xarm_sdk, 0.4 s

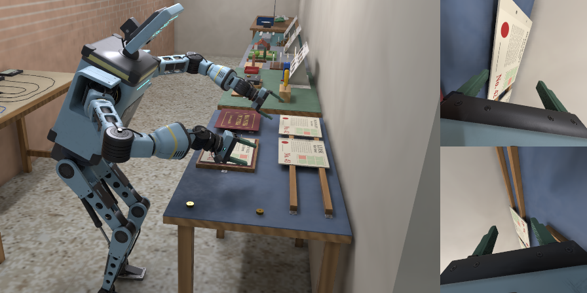R 651 -258 121, 88 31 -36, -37 -1 -93, 70. L 744 398 104, 89 -8 -46, 46 1 89, 102. Base. Camera 732 -1765 778, -12 92 -39, 99 14 4
right.set_servo_cartesian([651.4, -257.6, 120.8, -111.2, 5.8, -73.1])
right.set_gripper_position(541)
left.set_servo_cartesian([743.7, 398.2, 103.7, 117.2, 2.4, 86.3])
left.set_gripper_position(786)
base.move(0.0, 0.0, 0.0)

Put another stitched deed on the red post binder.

right.set_servo_cartesian([651.5, -257.6, 120.7, -111.2, 5.8, -73.1])
left.set_servo_cartesian([753.5, 394.7, 76.5, 114.6, 2.1, 85.8])
left.set_gripper_position(525)
base.move(0.2, -0.2, 0.0)
